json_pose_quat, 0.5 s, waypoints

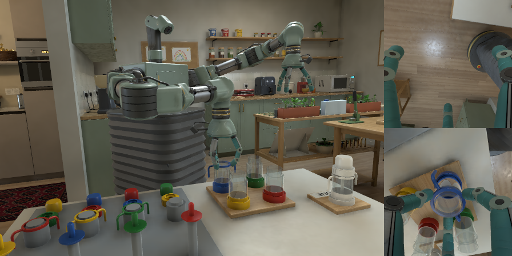R 439 -133 111, 1 -1 -100, -1 100 -1, 52, tips 0 -35 146, 30 16 146, -29 17 146. L 526 340 336, 0 0 -100, 0 -100 0, 142, tips 0 82 147, 71 -41 147, -71 -41 147. Base. Camera 858 -842 373, -60 78 -17, 80 60 -4
{"right": {"position": [0.439, -0.133, 0.111], "rotation": [0.004, -0.007, 1.000, -0.003], "gripper": 0.052, "thumb": [0.000, -0.035, 0.146], "index": [0.030, 0.016, 0.146], "middle": [-0.029, 0.017, 0.146]}, "left": {"position": [0.526, 0.340, 0.336], "rotation": [0.001, 1.000, 0.000, -0.001], "gripper": 0.142, "thumb": [0.000, 0.082, 0.147], "index": [0.071, -0.041, 0.147], "middle": [-0.071, -0.041, 0.147]}, "base": [0.000, 0.000, 0.000]}

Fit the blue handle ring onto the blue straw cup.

{"right": {"position": [0.439, -0.133, 0.101], "gripper": 0.038, "thumb": [0.000, -0.025, 0.144], "index": [0.017, 0.010, 0.142], "middle": [-0.016, 0.011, 0.142]}, "left": {"position": [0.526, 0.339, 0.336]}, "base": [0.000, 0.000, 0.001]}
